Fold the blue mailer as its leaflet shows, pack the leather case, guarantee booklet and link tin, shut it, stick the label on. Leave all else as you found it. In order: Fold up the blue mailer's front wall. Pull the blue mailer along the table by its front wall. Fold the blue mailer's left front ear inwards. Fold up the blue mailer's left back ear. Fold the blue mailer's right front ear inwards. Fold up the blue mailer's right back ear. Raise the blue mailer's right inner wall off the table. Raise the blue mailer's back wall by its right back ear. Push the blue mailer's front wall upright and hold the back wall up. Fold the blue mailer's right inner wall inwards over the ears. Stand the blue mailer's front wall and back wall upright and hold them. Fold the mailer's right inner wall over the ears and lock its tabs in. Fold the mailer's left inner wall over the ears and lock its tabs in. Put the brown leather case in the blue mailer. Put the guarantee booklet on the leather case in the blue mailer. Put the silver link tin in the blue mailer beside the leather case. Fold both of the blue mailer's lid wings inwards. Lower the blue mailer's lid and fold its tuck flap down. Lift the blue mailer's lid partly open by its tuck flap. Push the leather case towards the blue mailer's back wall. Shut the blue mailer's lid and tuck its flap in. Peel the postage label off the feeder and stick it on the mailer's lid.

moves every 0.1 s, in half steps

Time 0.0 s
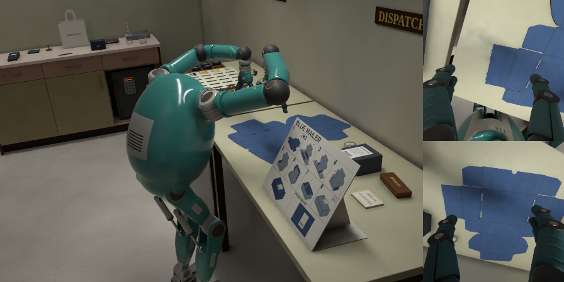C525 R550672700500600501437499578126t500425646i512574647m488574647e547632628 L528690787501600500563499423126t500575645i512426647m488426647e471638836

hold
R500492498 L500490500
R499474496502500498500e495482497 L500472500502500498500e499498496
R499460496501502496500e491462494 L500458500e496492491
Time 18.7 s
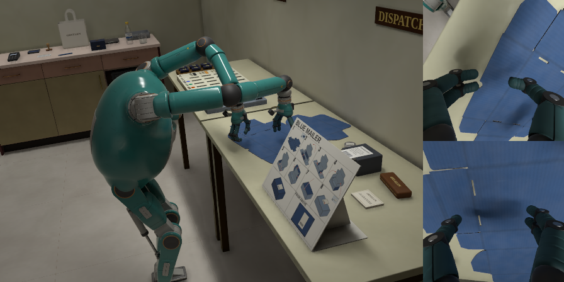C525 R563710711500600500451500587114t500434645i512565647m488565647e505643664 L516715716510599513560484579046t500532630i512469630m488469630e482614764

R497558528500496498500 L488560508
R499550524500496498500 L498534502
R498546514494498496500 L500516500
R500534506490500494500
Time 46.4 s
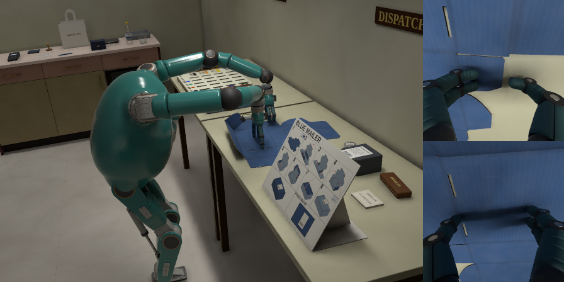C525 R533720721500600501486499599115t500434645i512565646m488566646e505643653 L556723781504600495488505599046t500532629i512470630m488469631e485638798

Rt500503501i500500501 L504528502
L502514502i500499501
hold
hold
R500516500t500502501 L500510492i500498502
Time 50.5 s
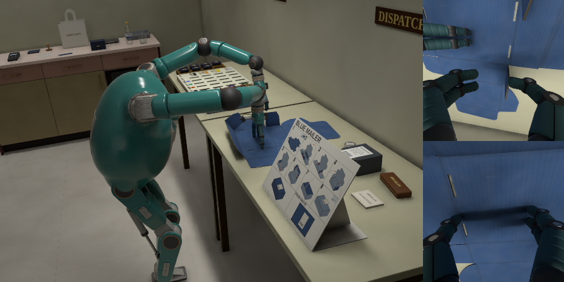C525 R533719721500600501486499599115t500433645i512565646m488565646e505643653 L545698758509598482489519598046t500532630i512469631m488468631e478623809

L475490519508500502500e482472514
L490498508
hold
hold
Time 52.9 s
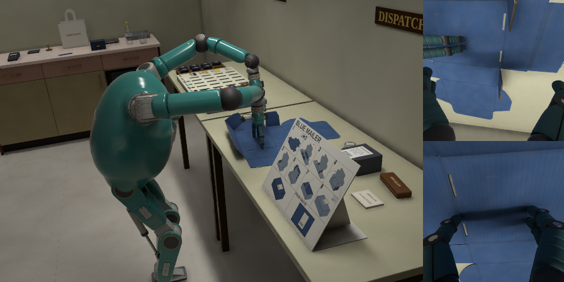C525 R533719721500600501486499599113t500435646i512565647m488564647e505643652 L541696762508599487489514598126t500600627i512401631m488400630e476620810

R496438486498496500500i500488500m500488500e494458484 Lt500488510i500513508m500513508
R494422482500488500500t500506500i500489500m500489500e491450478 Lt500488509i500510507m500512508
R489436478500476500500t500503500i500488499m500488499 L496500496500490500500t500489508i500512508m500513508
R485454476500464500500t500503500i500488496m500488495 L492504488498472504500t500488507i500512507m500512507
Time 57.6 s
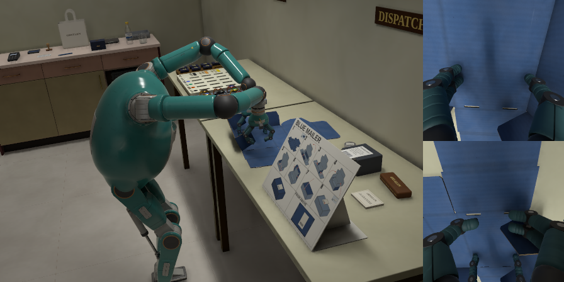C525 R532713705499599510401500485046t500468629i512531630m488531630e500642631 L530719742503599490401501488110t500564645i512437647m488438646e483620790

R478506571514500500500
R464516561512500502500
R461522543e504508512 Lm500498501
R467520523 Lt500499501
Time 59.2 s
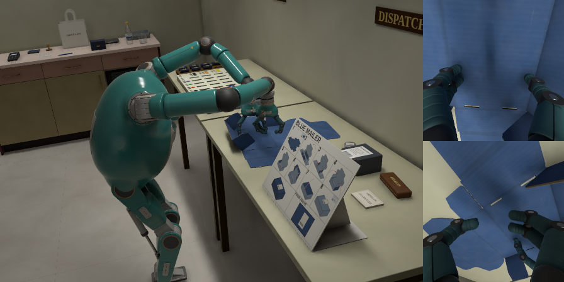C525 R545705707504600508408500540046t500468629i512531630m488531631e502639639 L530719742503599490401502488109t500564646i512437647m488438647e483619790

R547496479500566502500
R545506475500564502500e504498514
R543516471500564504500 Lt500500499m500496499
R543522467502564504500
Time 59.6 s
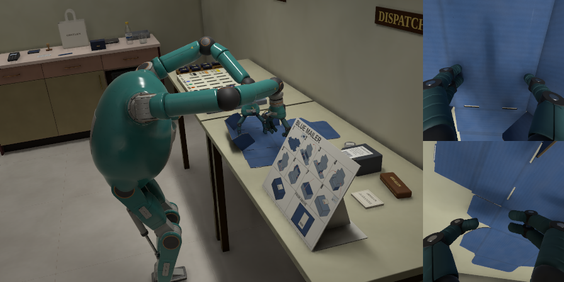C525 R556706701504600506443498582046t500468629i512531630m488531631e503639642 L530719742503599490401502488110t500564645i512437647m488437647e483619790

R541534465502564506500
R541538465502562504500
R533558471502548504500 Lt500500501
R525574481502532502500e504536514
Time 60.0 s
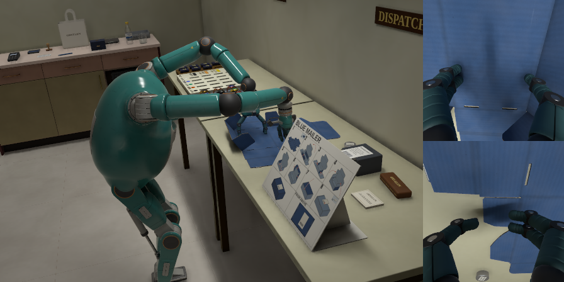C525 R563717694502600506481495598046t500468629i512531630m488531631e503645644 L530719742503599490401501488110t500564645i512437647m488437646e483619790

R512566490500516500500
R506542496
R502520498
R502506500500500500500
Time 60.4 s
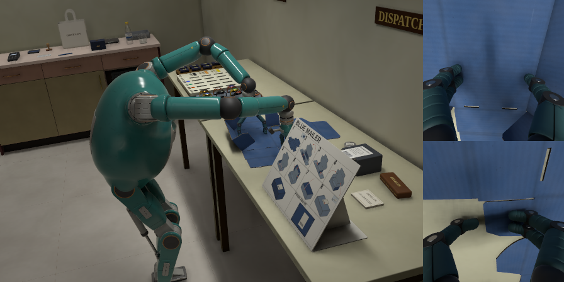C525 R564724694503600506485495599046t500468629i512531630m488531631e504650645 L530719742502599490401501488110t500564645i512437647m488437646e483620790

R502506500
hold
R502506502i500501501
R502506510500500500500i500501502 L498520502
R501504520 L500522502
R501504526502500500500
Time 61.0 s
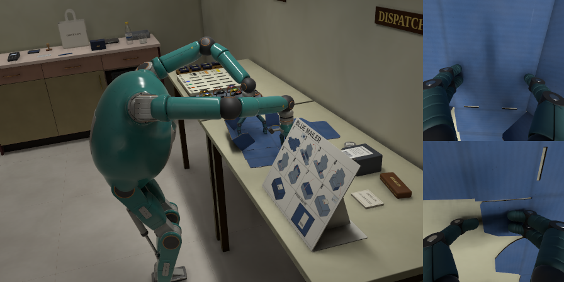C525 R564724695503600506486494599045t500468629i512529630m488531630e504650647 L530719742502599490401501488110t500564645i512437647m488437646e483620790

R501502524506500502500i500503502 Lm500496500
R500496514530500505500i500504502
R500488506556496507500 Lm500496501
R500480500566496508500t500505500i500500499
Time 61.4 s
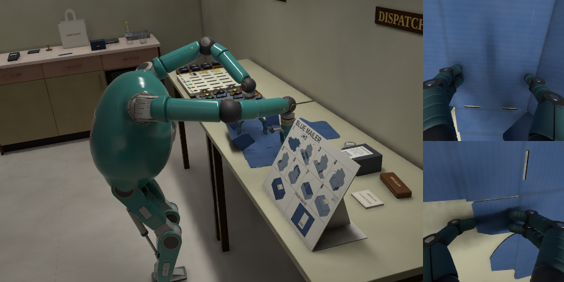C525 R564722698500596526486474596051t500464630i512532632m488531631e503653640 L530719742503600490401501488110t500565645i512437647m488437647e483620790

R500474502564496508500i500499499
R500470506552496505500t500507499 L498524502m500496500
R500466516534498503500e493508478
R497458528518498502500t500509498e500488492
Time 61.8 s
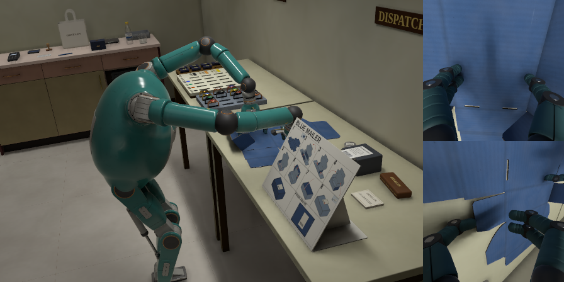C525 R564716697496582557487443581051t500464630i512531631m488531631e499658631 L530719742503600491401502488110t500564645i512437647m488437647e483619790

R495454540 Lm500496499
R495460550t500509499 Lt500498501
R493466556504498502500
R493478558t500503503 Lm500498500
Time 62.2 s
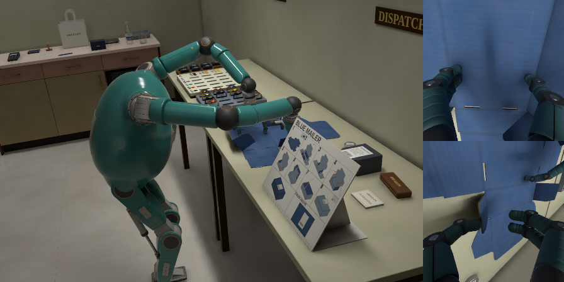C525 R563705704495580560487440579041t500474626i512531631m488531631e501654633 L530719742502600490401501488111t500564646i512437647m488435646e483620790

R495488556t500499504 Lm500499500
R495504556500500500500t500495505
R495518554494500498500t500493505
R497524550486500498500t500494502 Lm500500501
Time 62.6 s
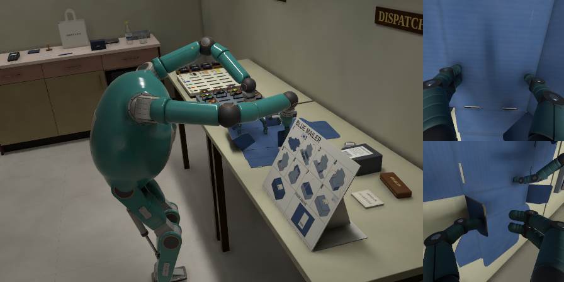C525 R561705715495581559487441580043t500471630i512531631m488531631e502654638 L530719742502599490401501488111t500565646i512437647m488435646e483620790

R499526548478500497500t500495501e511484552
R499530548472500497500t500496500e510480564 Lm500501501
R499530546470502495500e510484570
R499538542474502497500e504496566
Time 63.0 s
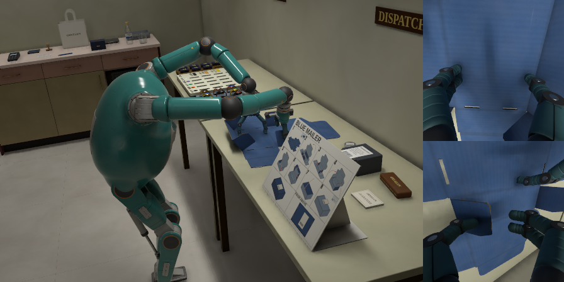C525 R560711725497591542486458590048t500466631i512531631m488531631e505651651 L530719742502599490401501488111t500565646i512437647m488436646e483620790

R499542536480500497500t500500499
R499536524 Lt500497501m500501501
R502522512t500501499 Lm500502501
hold
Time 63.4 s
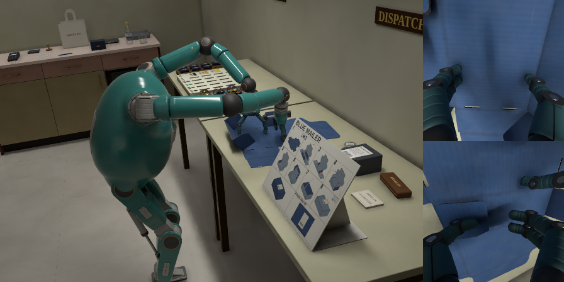C525 R559718730499594534486466593048t500466630i512531631m488531631e505653660 L530719742502599490401501488111t500565646i512437647m488436646e483620790

R502502500t500501500
R502484490
R503466480 Lt500496500m500503501
R497450476498502500500t500500501
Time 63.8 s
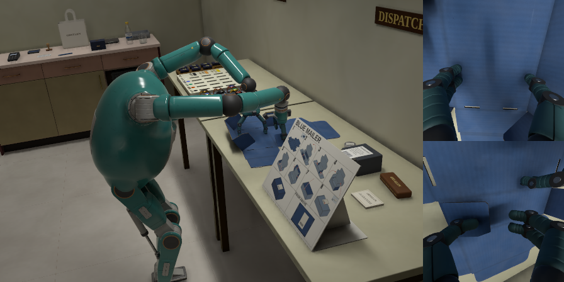C525 R559715729499594534486466593047t500467629i512531631m488531631e505651657 L530719742502599490401501488111t500565646i512437647m488436646e483620790

R487440476494502500500
R477442465492500498500 Lt500496501
R471454449490500494500t500501500e488450434 Lm500504501
R468468429488502490500t500501499e480452417 Lm500504502
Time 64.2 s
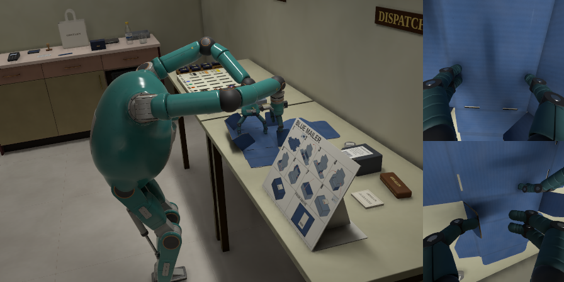C525 R555703721501596530485471595047t500467630i512531631m488531631e504641646 L530719742503599490401501488111t500565645i512437647m488436646e483620790

R464478415488502490500e474460409 Lt500495502
R462494409488500492500e470472411 Lm500505502
R462504407486500494500e466478419
R464514411488500500500e466488429
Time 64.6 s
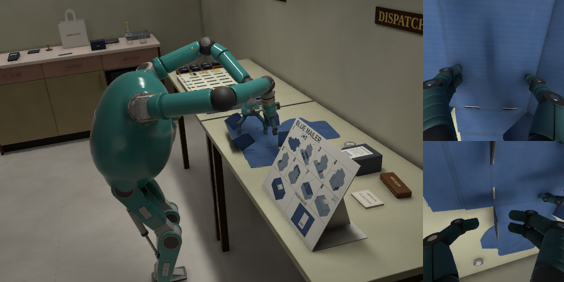C525 R547699700511597520484482597046t500468629i512531631m488531631e497634627 L530719742502599490401501488111t500565645i512437647m488436646e483620790

R464526413488500504500e468494439 Lt500495502
R464538413488502506500 Lm500506502
R466542415488502508500 Lt500494501
R466546417490500510500 Lt500494501
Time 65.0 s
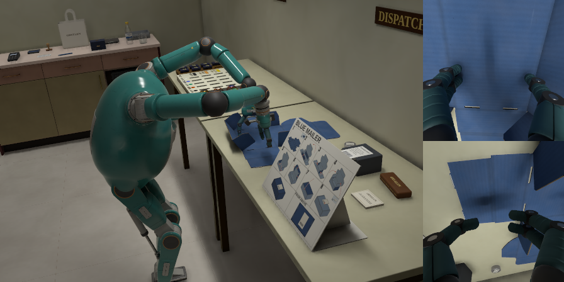C525 R540705683509599512486489598046t500468629i512531631m488531631e490634614 L530719742502599490401501488111t500565646i512437647m488436646e483620790

R470550421490500510500
R477566441492500508500 Lt500494501m500507502
R487578466
R496566484498500502500e504520500
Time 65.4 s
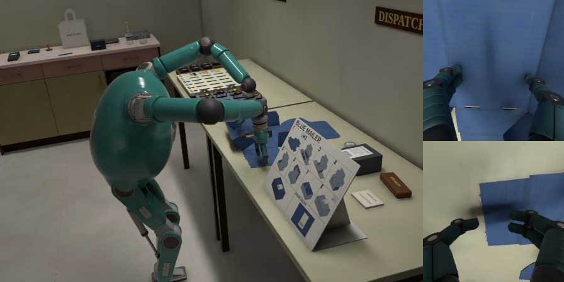C525 R533720668503600506486494599046t500468629i512531631m488531631e486639608 L530719742502599490401501488111t500565645i512437647m488436646e483620790

R502540496 Lt500493501
R504518500 Lm500508502
R502510500498500500500 Lt500493502
hold
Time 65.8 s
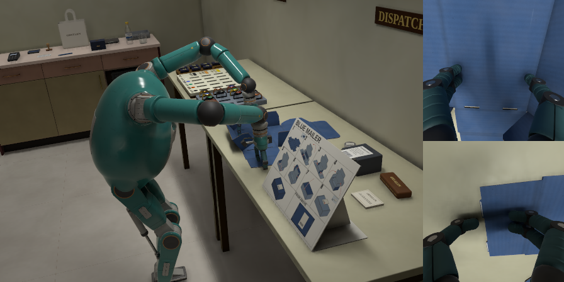C525 R533724667503600506486494599045t500468629i512531629m488531630e487640608 L530719742502599490401501488111t500565645i512437647m488435646e483620790

Ri500501502 Lm500509503
hold
R502508508i500501503 Lm500509503
R502506516500498502500m500501501 Lm500510502
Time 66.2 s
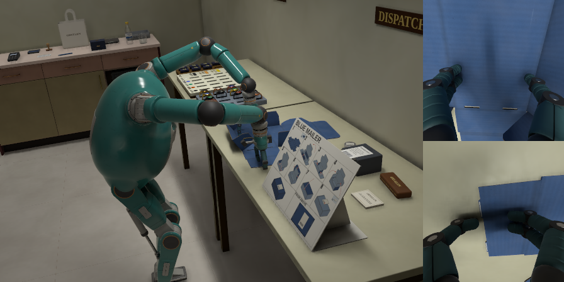C525 R533724668503600506486495599044t500468629i512528629m488530630e487640608 L530719742502599490401501488111t500565646i512437647m488436647e483620790

R499506524i500503503
R499502524506498500500i500505503m500502501
R500494514530496505500i500506503 Lt500492501m500510502
R500486504556496509500i500506503
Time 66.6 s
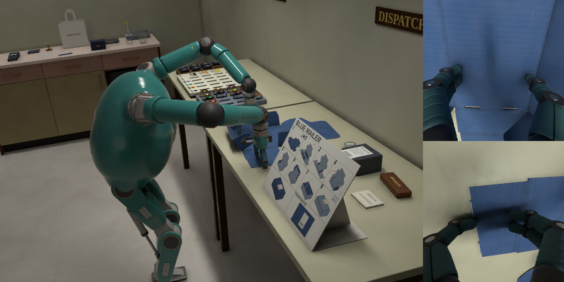C525 R533722671500598521484480597051t500464630i512532632m488532631e486641607 L530719742502599490401501488111t500565645i512437647m488436646e483620790

R500478498566498510500i500501500m500499500 Lm500511503
R500472498562498508500t500505500i500499499m500499500
R502466506544498505500t500506500i500498498 Lt500491502
R502462514524498503500
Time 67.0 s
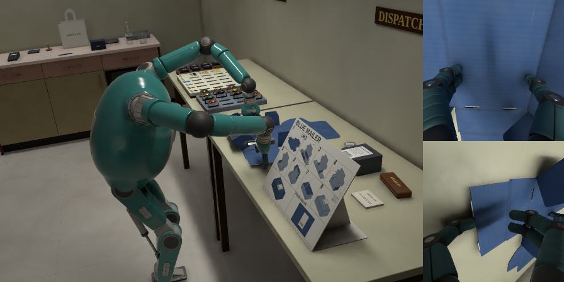C525 R532715670494584554485446583051t500464631i512532631m488531631e477645597 L530719742503600491401501488111t500565645i512437647m488436646e483620790

R499458524510500500500t500507499
R499460534502500498500t500508498
R497464540496500496500t500509498e508476510 Lm500512502
R497474538490500494500 Lt500491502
